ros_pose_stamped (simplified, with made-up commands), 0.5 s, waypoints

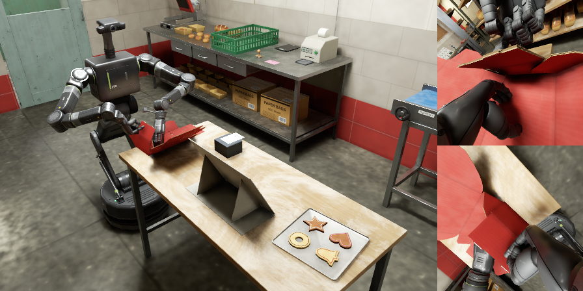R 456 -66 951, -2 97 -23, 15 -23 -96, 0, tips 21 44 81, 18 46 124, 6 43 74, -10 40 66, -22 39 60. L 489 1 837, 0 0 -100, -69 72 -1, 61, tips 15 -8 124, 21 -85 125, 4 -83 125, -12 -85 122, -27 -83 111. Base. Camera 2184 -840 1879, -69 52 -50, 62 78 -4
right_pose: {position: {x: 0.4560, y: -0.0656, z: 0.9510}, orientation: {x: -0.783, y: -0.067, z: -0.038, w: 0.618}}
right_gripper: {position: 0.0000}
right_thumb: {thumb_x: 0.0208, thumb_y: 0.0443, thumb_z: 0.0805}
right_index: {index_x: 0.0175, index_y: 0.0458, index_z: 0.1238}
right_middle: {middle_x: 0.0061, middle_y: 0.0433, middle_z: 0.0742}
right_ring: {ring_x: -0.0101, ring_y: 0.0399, ring_z: 0.0665}
right_little: {little_x: -0.0223, little_y: 0.0390, little_z: 0.0596}
left_pose: {position: {x: 0.4885, y: 0.0007, z: 0.8370}, orientation: {x: -0.371, y: 0.929, z: -0.002, w: 0.001}}
left_gripper: {position: 0.0606}
left_thumb: {thumb_x: 0.0148, thumb_y: -0.0083, thumb_z: 0.1241}
left_index: {index_x: 0.0211, index_y: -0.0846, index_z: 0.1252}
left_middle: {middle_x: 0.0044, middle_y: -0.0831, middle_z: 0.1249}
left_ring: {ring_x: -0.0123, ring_y: -0.0847, ring_z: 0.1218}
left_little: {little_x: -0.0266, little_y: -0.0830, little_z: 0.1108}
base: {forward: 0.0000, left: 0.0000, turn_left: 0.000}

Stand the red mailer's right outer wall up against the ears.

right_pose: {position: {x: 0.4565, y: -0.0625, z: 0.9498}, orientation: {x: -0.782, y: -0.066, z: -0.040, w: 0.618}}
right_thumb: {thumb_x: 0.0209, thumb_y: 0.0437, thumb_z: 0.0798}
right_index: {index_x: 0.0166, index_y: 0.0473, index_z: 0.1246}
right_middle: {middle_x: 0.0063, middle_y: 0.0440, middle_z: 0.0738}
right_little: {little_x: -0.0217, little_y: 0.0383, little_z: 0.0600}
left_pose: {position: {x: 0.4863, y: 0.0026, z: 0.8288}, orientation: {x: -0.370, y: 0.929, z: 0.002, w: 0.002}}
left_gripper: {position: 0.0627}
left_thumb: {thumb_x: 0.0147, thumb_y: -0.0073, thumb_z: 0.1241}
left_index: {index_x: 0.0211, index_y: -0.0837, index_z: 0.1253}
left_middle: {middle_x: 0.0044, middle_y: -0.0861, middle_z: 0.1259}
left_ring: {ring_x: -0.0123, ring_y: -0.0846, ring_z: 0.1218}
left_little: {little_x: -0.0275, little_y: -0.0867, little_z: 0.1097}
base: {forward: 0.0001, left: 0.0000, turn_left: 0.000}
